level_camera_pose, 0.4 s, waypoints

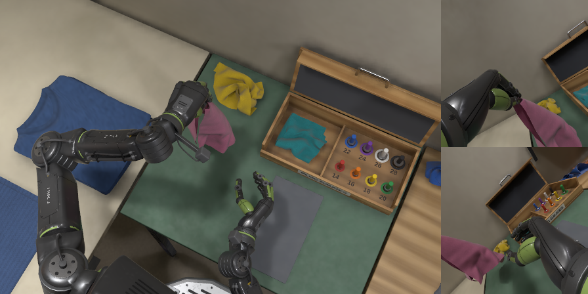R 13 1371 415, -31 18 93, 95 -1 32, 31, tips 15 24 124, 21 70 125, 4 70 126, -13 70 121, -28 73 109. L -87 1202 568, 23 87 43, -40 49 -77, 0, tips 13 -40 125, 22 -49 125, 3 -50 125, -13 -47 122, -28 -49 109. Base. Camera 2371, -4 94 35, 100 4 0
R503843354469518593595499532031t500500500i500500500m500500500r500500500l500500500 L478800392523587543460549423000t500500500i500500500m500500500r500500500l500500500 B500500500

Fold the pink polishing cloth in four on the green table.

Rt500500501l500501500 Lt507461479i497522489m501510495l500499500
